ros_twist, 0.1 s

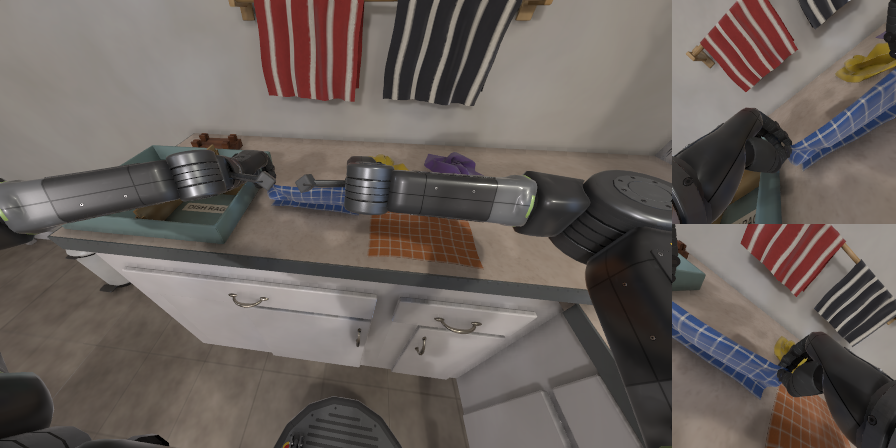R 552 33 96, 43 3 -90, 90 6 43, 0, tips 16 48 121, 19 60 125, 4 59 125, -12 54 122, -28 56 109. L 547 251 97, 42 -2 -91, -90 4 -42, 0, tips 17 -47 121, 21 -60 126, 4 -53 123, -12 -51 122, -27 -53 109. Base. Head 8 42. Camera 94 14 423, 71 10 -70, 14 -99 0

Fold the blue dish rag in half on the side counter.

right_twist: {linear: {x: -0.082, y: 0.001, z: -0.061}, angular: {x: 0.00, y: 0.00, z: 0.00}}
right_gripper: {position: 0.000}
right_thumb: {thumb_x: 0.000, thumb_y: 0.000, thumb_z: 0.000}
right_index: {index_x: 0.000, index_y: 0.000, index_z: 0.000}
right_middle: {middle_x: 0.000, middle_y: 0.000, middle_z: 0.000}
right_ring: {ring_x: 0.000, ring_y: 0.000, ring_z: 0.000}
right_little: {little_x: 0.000, little_y: 0.000, little_z: 0.000}
left_twist: {linear: {x: -0.087, y: -0.003, z: -0.058}, angular: {x: 0.00, y: 0.00, z: 0.00}}
left_gripper: {position: 0.000}
left_thumb: {thumb_x: 0.000, thumb_y: 0.000, thumb_z: 0.000}
left_index: {index_x: 0.000, index_y: 0.000, index_z: 0.000}
left_middle: {middle_x: 0.000, middle_y: 0.000, middle_z: 0.000}
left_ring: {ring_x: 0.000, ring_y: 0.000, ring_z: 0.000}
left_little: {little_x: 0.000, little_y: 0.000, little_z: 0.000}
cmd_vel: {linear: {x: 0.000, y: 0.000}, angular: {z: 0.00}}
head: {pan: 0.00, tilt: 0.00}
